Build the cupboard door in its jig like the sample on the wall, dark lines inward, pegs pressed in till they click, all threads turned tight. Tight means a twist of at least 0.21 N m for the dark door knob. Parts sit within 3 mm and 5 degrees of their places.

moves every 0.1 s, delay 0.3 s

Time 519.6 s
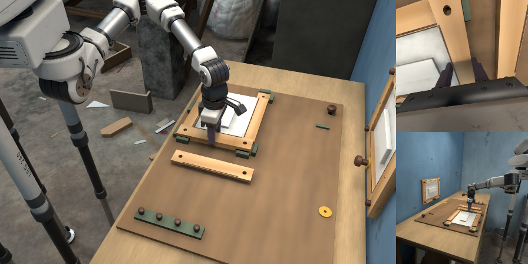C542 R509678439501600501466501406044e454594506

R500505500
R500504500
hold
hold
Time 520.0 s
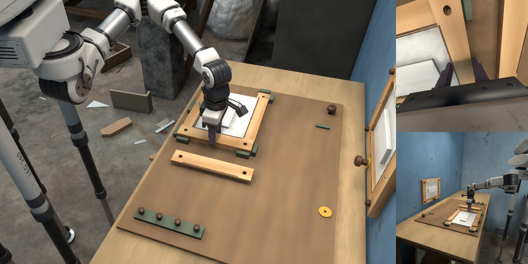C542 R509680439500600501466501406044e455595506

hold
R500500500500500500514
hold
hold
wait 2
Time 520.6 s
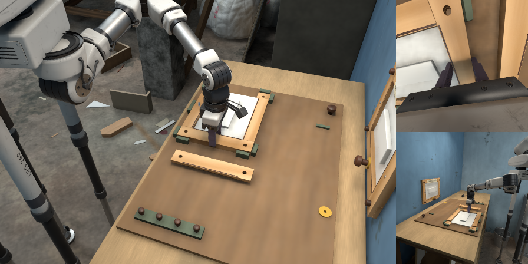C542 R509681439500600501466501406044e455595506

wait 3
R500492500
R500483499
R499471492
R498466480500500500505e504490495
